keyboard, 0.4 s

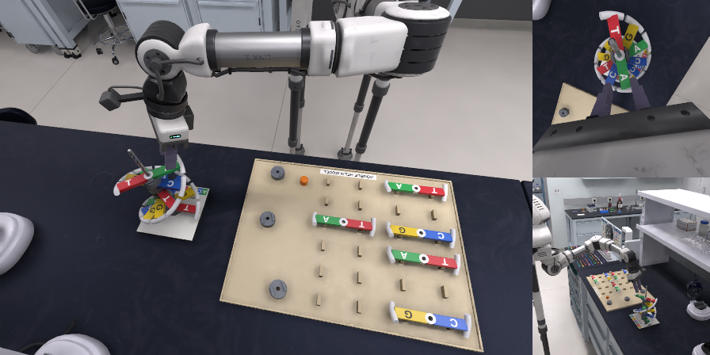R -228 448 343, -29 95 -14, -44 0 90, 32. Base. Camera 668, -5 84 53, 100 6 0

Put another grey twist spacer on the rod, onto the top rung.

> d79 r22 s33 k3 q6 j5 z17
